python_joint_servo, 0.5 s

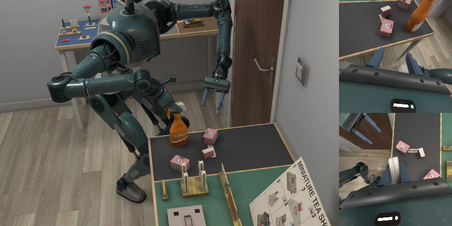R joints 34 92 -29 125 -75 56 -18, 407 -294 181, 41 46 -79, 75 -66 0, 22. L joints 99 17 -122 92 -32 17 -58, 467 -99 82, 4 -77 -63, -100 -6 1, 60. Torso joints 266. Base. Camera 1005 -1358 1060, -41 69 -59, 88 47 -6
right.servo_j([0.587, 1.614, -0.513, 2.180, -1.305, 0.975, -0.312])
right.gripper.move(0.022)
left.servo_j([1.731, 0.296, -2.124, 1.601, -0.561, 0.305, -1.004])
left.gripper.move(0.060)
torso.move(0.266)
base.move(0.000, 0.000, 0.000)

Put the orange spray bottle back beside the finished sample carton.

right.servo_j([0.587, 1.607, -0.513, 2.174, -1.303, 0.984, -0.312])
right.gripper.move(0.055)
